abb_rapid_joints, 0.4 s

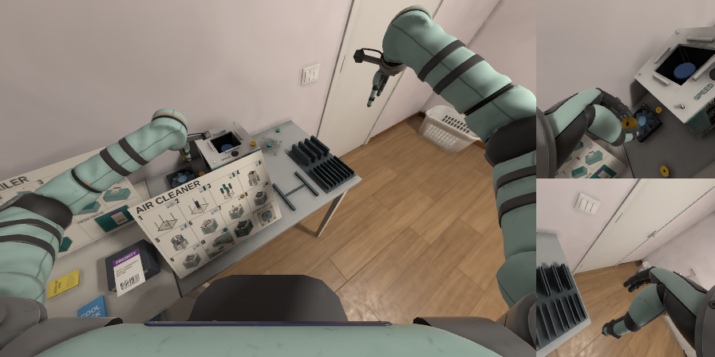R joints 75 53 -49 73 86 -110 96, 620 -322 406, -3 0 -100, 84 -54 -3, 69, tips 12 -2 104, 18 80 105, 3 80 105. L joints 45 51 -41 104 71 -118 118, 519 273 255, -1 0 -100, -84 -55 0, 17, tips 12 -24 104, 18 -53 105, 3 -55 105. Torso joints 385. Base. Head 0 52. Camera 78 0 705, 61 0 -79, 0 -100 0
T_ROB_R: MoveAbsJ [74.6,53.4,-48.8,72.9,85.6,-110.0,95.7], vmax, fine, tool0;
T_ROB_R: g_MoveTo 68.5;
T_ROB_R: Set_thumb [12.1,-1.5,104.0];
T_ROB_R: Set_index [17.9,79.7,105.3];
T_ROB_R: Set_middle [3.3,79.6,105.3];
T_ROB_L: MoveAbsJ [45.4,50.6,-40.8,104.3,70.5,-117.8,117.9], vmax, fine, tool0;
T_ROB_L: g_MoveTo 17.2;
T_ROB_L: Set_thumb [12.3,-24.3,103.9];
T_ROB_L: Set_index [18.0,-53.3,104.8];
T_ROB_L: Set_middle [3.4,-54.9,104.6];
Set_torso [384.6];
Set_base [0.0,0.0,0.0];
Set_head [0.0,51.5];

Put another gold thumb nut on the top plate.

T_ROB_R: MoveAbsJ [74.6,53.5,-48.8,73.1,85.7,-110.2,95.9], vmax, fine, tool0;
T_ROB_R: g_MoveTo 68.6;
T_ROB_R: Set_thumb [12.2,-2.0,104.2];
T_ROB_R: Set_index [18.0,80.4,105.3];
T_ROB_R: Set_middle [3.3,80.2,105.3];
T_ROB_L: MoveAbsJ [51.3,37.6,-46.3,90.1,62.3,-113.9,117.2], vmax, fine, tool0;
T_ROB_L: g_MoveTo 2.7;
T_ROB_L: Set_thumb [13.5,-38.4,99.3];
T_ROB_L: Set_index [17.2,-44.8,102.0];
T_ROB_L: Set_middle [3.9,-50.1,102.8];
Set_head [-0.1,51.4];
